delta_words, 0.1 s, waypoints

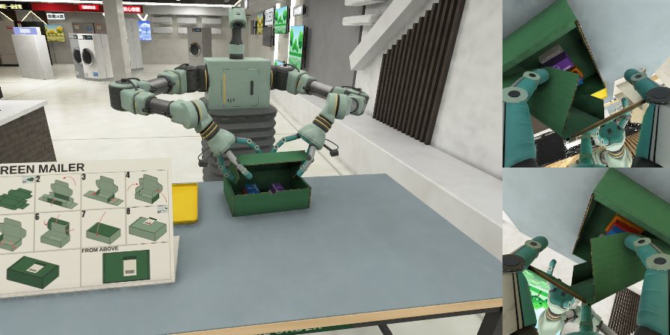R -10 397 944, 68 73 2, -11 7 99, 124, tips 0 -71 147, 62 34 146, -59 34 146. L 139 398 978, -58 79 -20, 30 -1 -95, 124, tips 0 70 147, 60 -35 147, -61 -36 147. Base. Camera 553, 1 39 92, 100 -2 0

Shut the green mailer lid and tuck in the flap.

R right 2 down 6 near 4 tipaway 2 close 1t500501499i498501500m498501500 L right 1 down 5 near 4 tipaway 2 close 3t500499500i496500501m501502500 B500500499
